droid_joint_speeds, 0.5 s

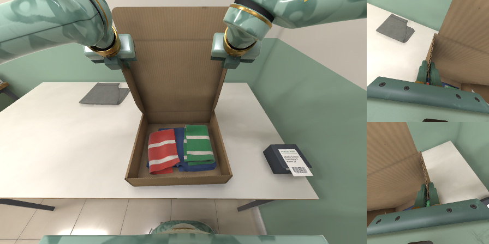R joints 137 30 -114 110 -132 89 66, 567 -143 389, 70 -14 -70, -19 -98 0, 8. L joints 112 43 -83 113 98 -113 114, 567 195 386, 70 12 -71, 17 -99 -1, 8. Torso joints 314. Base. Head 0 49. Camera 154 0 567, 66 0 -75, 0 -100 0

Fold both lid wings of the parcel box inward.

[0.00, -0.28, -0.03, -0.22, 0.01, 0.27, 0.19, 0.92, 0.16, -0.25, -0.22, -0.17, 0.19, -0.26, 0.58, 0.93, 0.000, 0.000, 0.000, 0.000, 0.00, 0.00]
